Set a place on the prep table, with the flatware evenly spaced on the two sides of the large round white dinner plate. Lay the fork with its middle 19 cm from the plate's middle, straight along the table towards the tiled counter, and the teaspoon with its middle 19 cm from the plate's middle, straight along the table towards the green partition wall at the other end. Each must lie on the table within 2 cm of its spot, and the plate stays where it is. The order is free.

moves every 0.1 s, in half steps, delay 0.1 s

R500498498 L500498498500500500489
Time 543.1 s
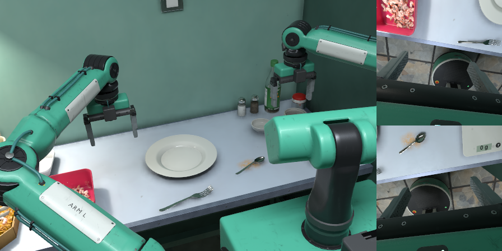C532 R567656523500600500596500528110e644617472 L432657483500600500596500528110e404615395

L510508499502506500500
L526524501502514500480
L546544503504528500500
L566564505504546500489
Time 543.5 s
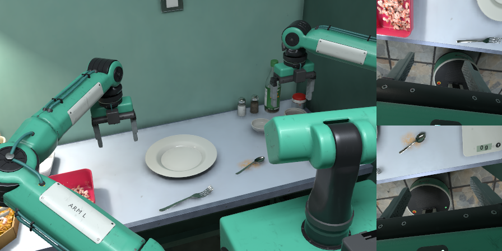C532 R567656523500600500596500528110e644616472 L436661483500600501598500521089e404616395

L572576505506562501500e501526526
L570578505506568499489e501530528
L564576504506570497500e501536530
L560578504506572497489e501540530
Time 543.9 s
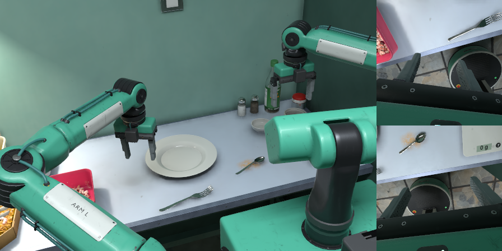C532 R567656523500600500596500528110e643616472 L451677485501600505597500475067e404622400

L556582504506572497500e501542530
L552586501506572497494e501548530
L544590500505568494500e501550528
L536590502505560494500
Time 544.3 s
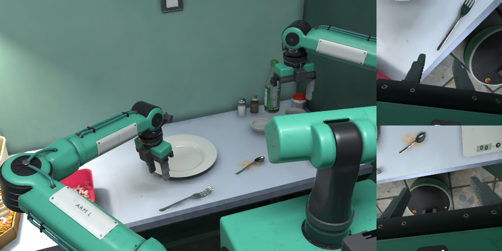C532 R567656523500600500596500528110e644616472 L462695486507600507570500429050e404630406

L526582501505546494500
L516568498502532496500
L508548497502520498500
L504530498502508498500
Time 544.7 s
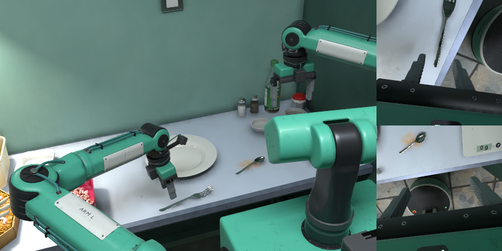C532 R567656523500600500596500528110e644616472 L467712486512599505545500411050e404640410

L502514498
hold
hold
hold
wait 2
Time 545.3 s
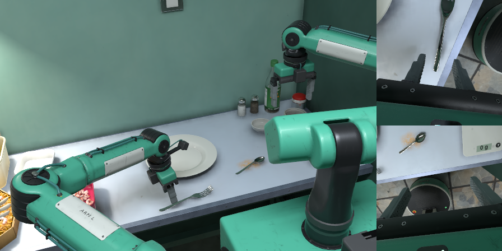C532 R567656523500600500596500528110e644616472 L467715486513599506544500410050e404643411

L498496498
hold
hold
L506500501e505494507
L523508508
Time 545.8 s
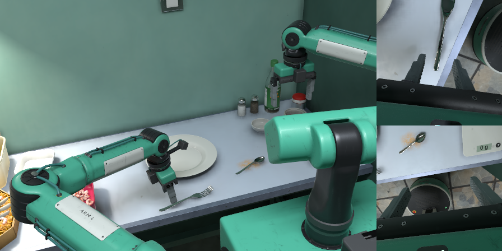C532 R567656523500600500596500528110e644616472 L467715486513599506544500410050e404643411

L541520516
L542536518
L531542515
L518538506
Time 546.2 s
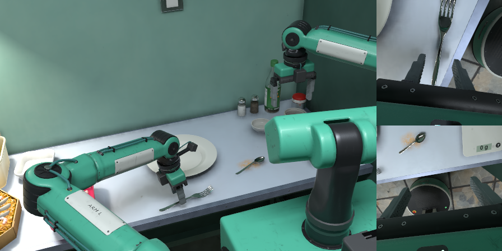C532 R568657523500600500596500528110e644616472 L475721490512599506544500410050e408644417

L506524501
L502510498
hold
L500498498
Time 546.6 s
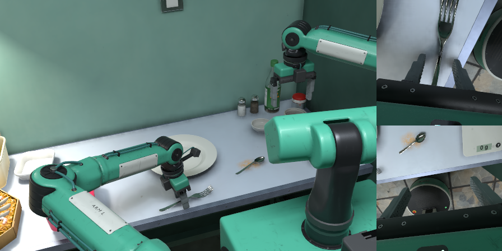C532 R567656523500600500596500528110e644616472 L476725490512599506544500410050e410647419

L500498498500500500460
L500498498500500500460
L500498498500500500460
L500498498500500500480
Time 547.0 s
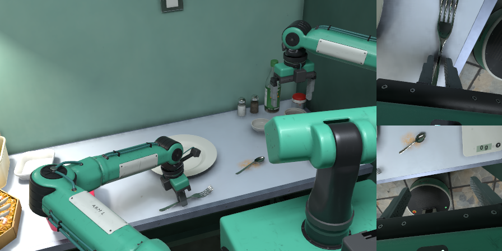C532 R568656523500600500596500528110e644616472 L476725490512599506544500410011e410647419

hold
hold
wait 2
L496480502502498500500e502488500
L489460507502492500500e500478496
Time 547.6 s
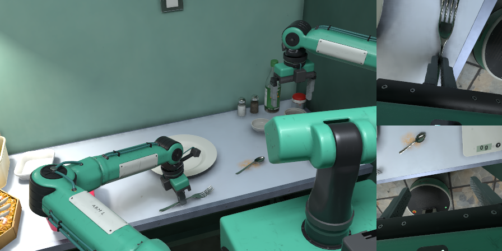C532 R567656523500600500596500528110e644616472 L476725490512599506544500410007e410647419

L471444525500476500500e500478496
L453444544500460500500e502480498
L438456558500446500500e506484503
L431472564500438500500e509488507
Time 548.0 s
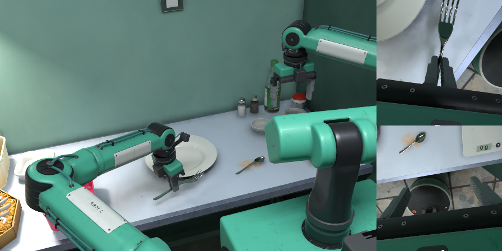C532 R567656523500600500596500528110e644616472 L469714497511599509562500422007e410642418

L429484563500434500500
L432490562500434500500
L432496560500434500500
L434500560502434500500e523504526
